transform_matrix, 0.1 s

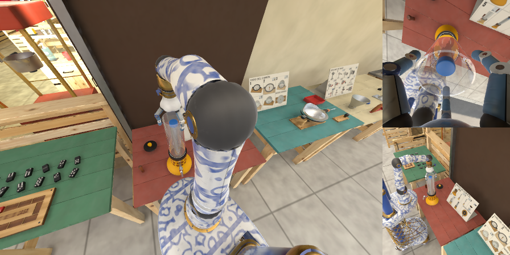R 401 -86 440, 1 1 -100, -41 -91 -1, 110, tips 0 -63 147, 54 31 147, -54 32 146. Base. Camera 3 104 873, 54 -40 -74, -60 -80 0
matrix: 0.912 -0.410 0.013 0.401 -0.411 -0.912 0.009 -0.086 0.008 -0.014 -1.000 0.440; gripper: 0.110; thumb: 0.000 -0.063 0.147; index: 0.054 0.031 0.147; middle: -0.054 0.032 0.146
base: 0.000 0.000 0.000

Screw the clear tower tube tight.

matrix: 0.996 0.083 0.015 0.401 0.083 -0.996 0.011 -0.086 0.016 -0.010 -1.000 0.440; thumb: 0.000 -0.062 0.147; index: 0.054 0.032 0.147; middle: -0.055 0.032 0.146
